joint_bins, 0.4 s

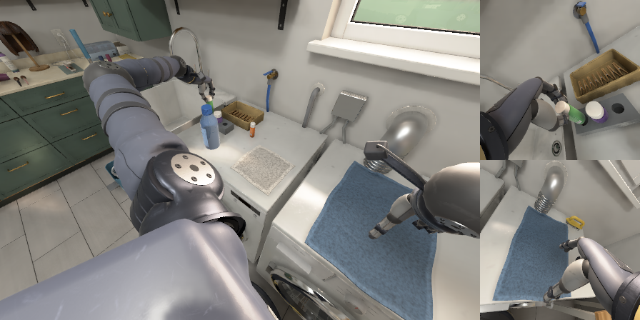R joints 104 12 -90 116 -113 95 -77, 439 49 197, 0 0 -100, 100 0 0, 96, tips 15 -12 123, 24 105 124, 6 106 125, -10 40 66, -22 39 60. L joints 54 107 -75 60 133 -35 -32, 323 841 147, 15 9 -99, -85 -49 -17, 23, tips 15 -25 124, 23 -63 125, 6 -63 125, -10 -43 56, -22 -42 51. Torso joints 677. Base. Head 62 47. Camera 88 71 539, 32 60 -73, 88 -47 0

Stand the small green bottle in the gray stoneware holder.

128 128 128 128 128 128 128 255 128 128 128 128 128 128 128 128 128 128 128 128 128 128 128 129 128 124 130 129 131 128 21 128 128 128 128 128 128 128 128 128 128 128 128 128 128 128 128 128 128 128 128 128
